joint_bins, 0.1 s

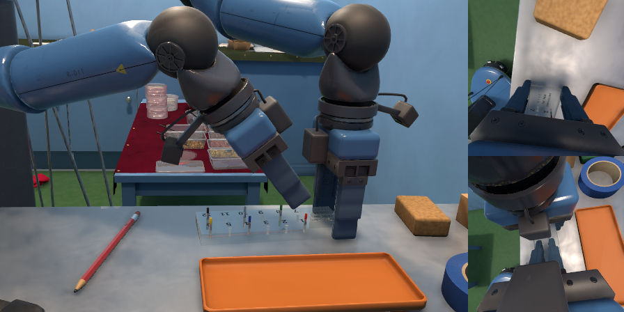R joints -13 15 91 19 -73 -31, 615 -23 53, 45 42 -79, 69 -72 0, 13. L joints -19 48 37 0 -85 -118, 655 19 15, 0 0 -100, 69 -72 0, 60. Torso joints 651. Camera 835 -508 276, -51 80 -32, 83 55 4

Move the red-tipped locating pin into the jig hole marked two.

129 130 123 129 131 126 35 128 127 129 128 127 128 135 128
